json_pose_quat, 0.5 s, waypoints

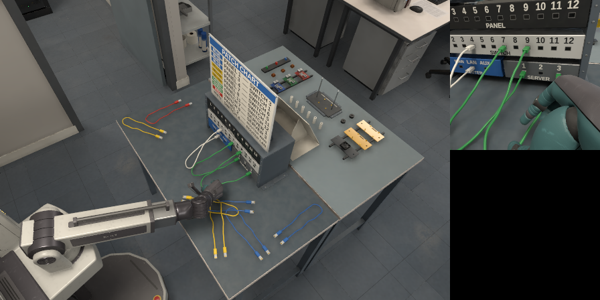R 661 -174 92, 23 63 -75, 96 -29 5, 10, tips 15 27 122, 15 68 123, 7 37 86, -8 31 78, -18 32 70. Base. Camera 138 -742 1400, 44 40 -80, 67 -74 0
{"arm": {"position": [0.661, -0.174, 0.092], "rotation": [0.194, -0.745, -0.563, -0.300], "gripper": 0.010, "thumb": [0.015, 0.027, 0.122], "index": [0.015, 0.068, 0.123], "middle": [0.007, 0.037, 0.086], "ring": [-0.008, 0.031, 0.078], "little": [-0.018, 0.032, 0.070]}, "base": [0.000, 0.000, 0.000]}

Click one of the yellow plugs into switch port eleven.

{"arm": {"position": [0.592, -0.182, 0.060], "rotation": [0.276, -0.526, -0.784, -0.182], "thumb": [0.015, 0.026, 0.122], "index": [0.015, 0.069, 0.123], "middle": [0.007, 0.036, 0.086], "little": [-0.018, 0.033, 0.070]}}
